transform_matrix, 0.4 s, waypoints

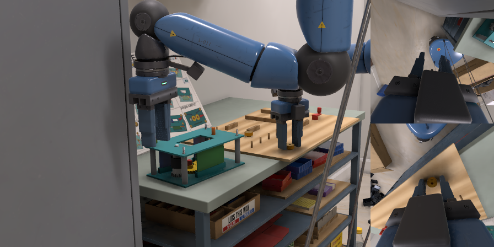R 298 -250 26, 0 0 -100, 54 84 0, 38. L 371 289 173, 0 0 -100, 0 -100 0, 39. Base. Camera -204 1116 451, 51 -83 -24, -86 -51 -4
right matrix: -0.844 0.537 -0.001 0.298 0.537 0.844 -0.004 -0.250 -0.002 -0.004 -1.000 0.026; gripper: 0.038
left matrix: 1.000 0.000 -0.002 0.371 0.000 -1.000 0.001 0.289 -0.002 -0.001 -1.000 0.173; gripper: 0.039
base: 0.000 0.000 0.000

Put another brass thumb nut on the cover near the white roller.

right matrix: -0.844 0.537 0.001 0.297 0.537 0.844 -0.004 -0.250 -0.003 -0.003 -1.000 0.022
left matrix: 1.000 0.000 -0.002 0.370 0.000 -1.000 0.001 0.289 -0.002 -0.001 -1.000 0.173
